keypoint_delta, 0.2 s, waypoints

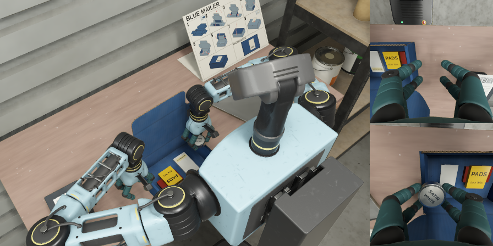R 49 1081 800, 1 100 1, -76 1 -65, 37, tips 19 -26 131, 19 28 130, -19 25 131, -19 -24 131. L -152 1045 586, -1 100 0, -78 0 -62, 36, tips 19 26 131, 19 -26 131, -19 -26 131, -19 26 131. Base. Camera 1193, 0 78 63, 100 0 0

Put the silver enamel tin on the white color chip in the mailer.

R465521469486501489509500509t500508498i500487497m500487497r500512497 L500500500503500502496500496t500500501i500500500m500500500r500500500 B500500500
